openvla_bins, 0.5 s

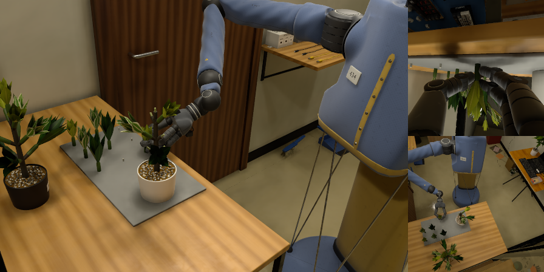R -194 25 1331, -82 57 -11, 44 48 -75, 5, tips 0 -13 176, 15 15 178, -15 13 177. Base. Camera 772, 4 -85 -53

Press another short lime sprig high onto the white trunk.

128 123 126 129 128 128 0 128 128 128 128 128 128 128 128 128 128 128 128
